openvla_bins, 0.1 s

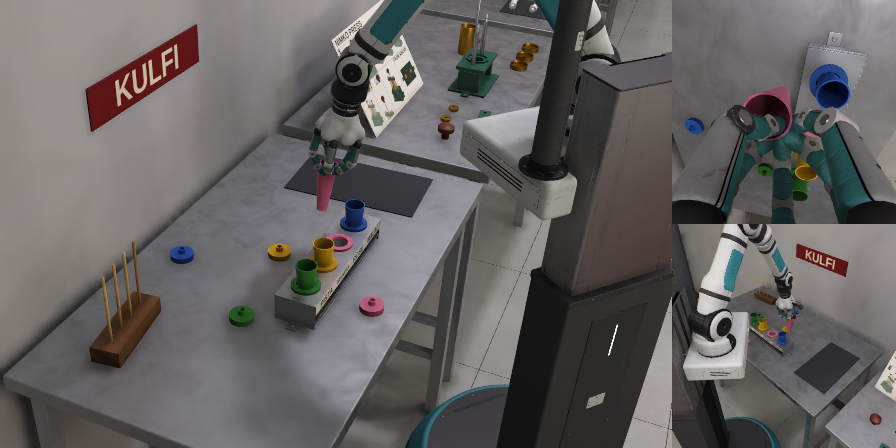R -10 -117 1864, -19 81 56, 34 59 -73, 0, tips 0 -12 144, 14 -1 145, 3 2 139, -4 2 139, -15 -2 144. Base. Camera 1123, 4 -83 -55

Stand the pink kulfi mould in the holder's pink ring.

134 137 113 136 123 122 0 128 128 128 128 128 128 128 128 128 128 128 128 128 128 128 128 128 128
